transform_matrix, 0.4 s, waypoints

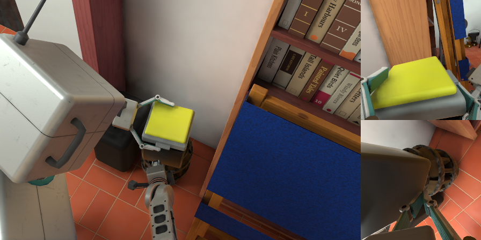R 595 202 299, 18 68 -71, 6 -73 -68, 12. L 640 265 457, 86 -49 -14, -50 -79 -35, 144. Camera 379 -377 1832, 20 42 -88, 96 -28 8
right matrix: 0.981 0.061 0.184 0.595 -0.082 -0.731 0.678 0.202 0.176 -0.680 -0.712 0.299; gripper: 0.012
left matrix: -0.056 -0.505 0.861 0.640 -0.374 -0.789 -0.487 0.265 0.926 -0.349 -0.144 0.457; gripper: 0.144

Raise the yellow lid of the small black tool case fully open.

right matrix: 0.980 0.064 0.186 0.587 -0.083 -0.725 0.684 0.186 0.179 -0.686 -0.705 0.313; gripper: 0.000
left matrix: -0.026 -0.492 0.870 0.644 -0.396 -0.794 -0.461 0.269 0.918 -0.356 -0.174 0.483
